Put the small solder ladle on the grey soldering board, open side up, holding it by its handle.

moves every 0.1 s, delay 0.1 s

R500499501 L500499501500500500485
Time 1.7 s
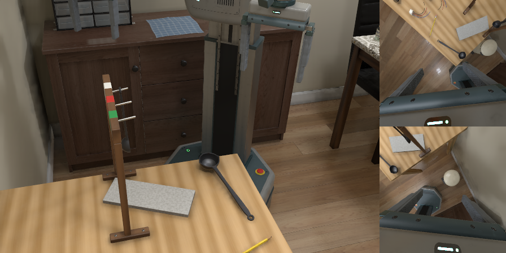C535 R430618550500600500409500543128e379562617 L551612474500600500410500543128e626557511

L496501502499501501500
L489503503498502502475
L476508504496506505500
L462512504493510509485
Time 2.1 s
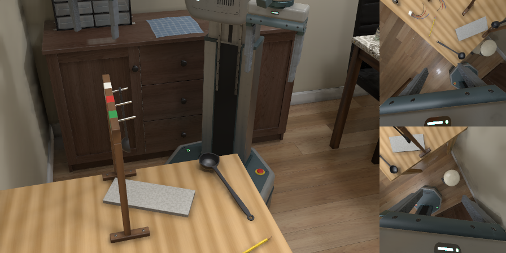C535 R430618550500600500409500543128e379562617 L549613474499600499410499544098e626557511

L448517505489514513500
L438520506486518517485e492516493
L433523508485520519500e493519493
L430523509484521520485
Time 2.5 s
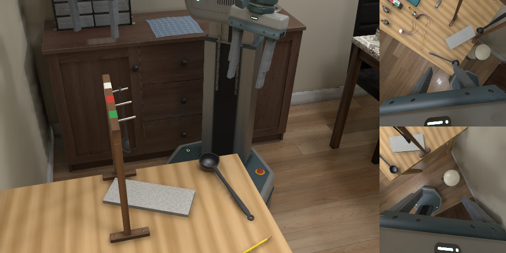C535 R430618550500600500410500543128e379562617 L533619475484598489418494558068e624561509

L429523510484521520500
L428522510484522520494
L428522510484522520500e484530490
L428521510484522521500e483532491
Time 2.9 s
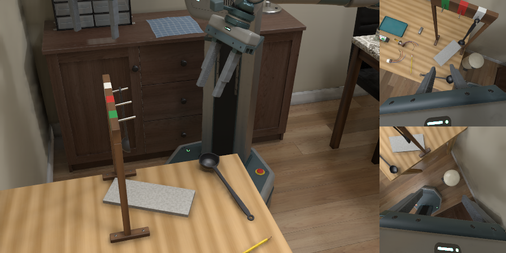C535 R430618550500600500410500543128e379562617 L510627477461590479436490576047e621568507

L429520510484522521500
L429519510484522521500
L431517509485521520500
L436515508486519518500
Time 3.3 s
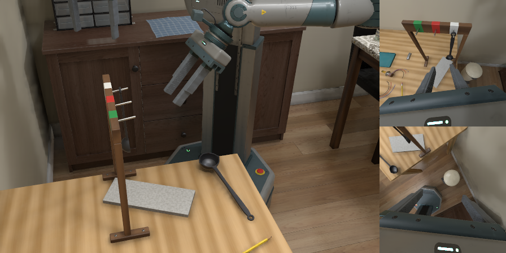C535 R430618550500600500410500543128e379562617 L487634480438575477458493591047e615578504

L446511505488515515500e473529494
L459507503491510510500
L473503501495505506500
hold
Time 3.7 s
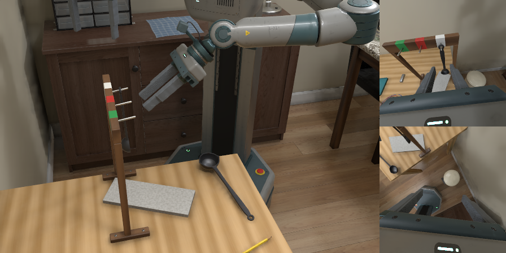C535 R430618550500600500409500543128e379562617 L470637481424562480474500597047e607588502

L495500500
hold
hold
hold
hold
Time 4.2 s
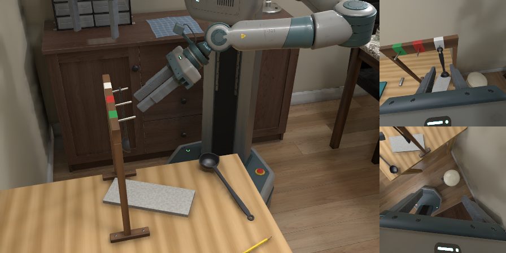C535 R430618550500600500410500543128e379562617 L467638481423560480475500597047e604589501

hold
L501498502
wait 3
L500499501
L495501500
L489503498
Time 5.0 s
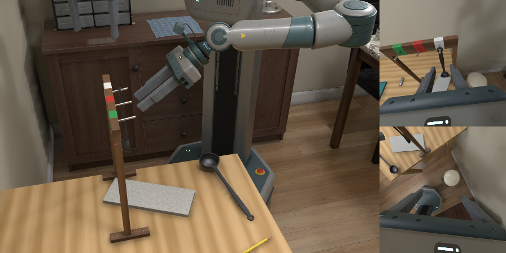C535 R430618550500600500410500543128e379562617 L467638481423560480475500597047e604589501

L481505496500501501500
L476506495
L477505495
L481503496
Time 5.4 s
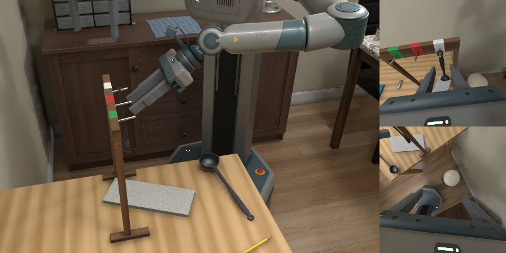C535 R430618550500600500410500543128e379562617 L461639479422560481476500597047e599590500

L488500498
hold
hold
L500499501499500500460
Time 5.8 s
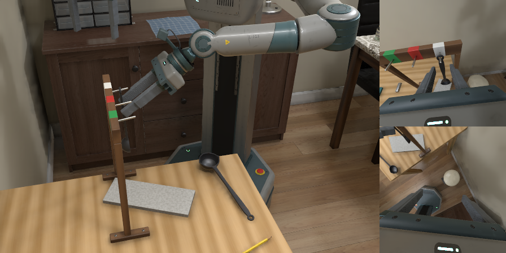C535 R430618550500600500409500543128e379562617 L457640478422560481476500597047e594591500

L501499501499500500460
L501499501500500500460
L501499501500500500485
hold
hold
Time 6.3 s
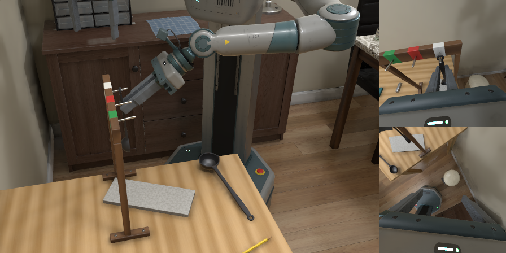C535 R430618550500600500410500543128e379562617 L457640478422560480476500597016e594591500

L504497502
L508496503
L514495504
L519494505500499500500
L527495506503497500500
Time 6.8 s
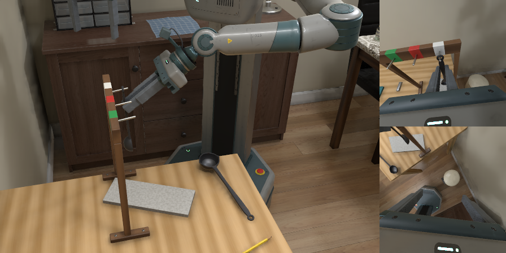C535 R430618550500600500410500543128e379562617 L460640479422560480476500597016e596591500

L532496507507493501500
L533501504515487501500
L531507501521480501500e519506504
L527513496526476500500
